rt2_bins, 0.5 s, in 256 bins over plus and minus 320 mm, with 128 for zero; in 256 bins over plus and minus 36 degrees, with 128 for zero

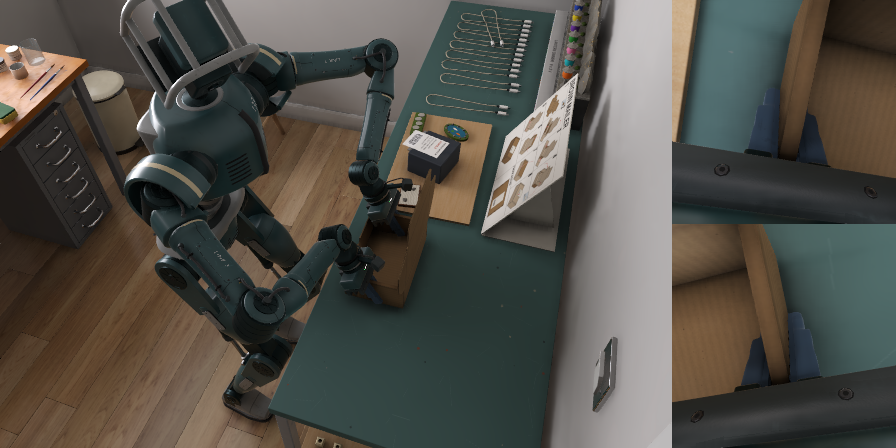R 462 -87 24, 50 -1 -87, 0 -100 1, 9. L 455 138 23, 49 0 -87, 0 -100 0, 9. Base. Camera 697 -863 1220, -26 61 -75, 94 34 -5

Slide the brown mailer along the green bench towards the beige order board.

0 128 128 128 128 128 128 239 128 128 128 128 128 128 239 128 146 128
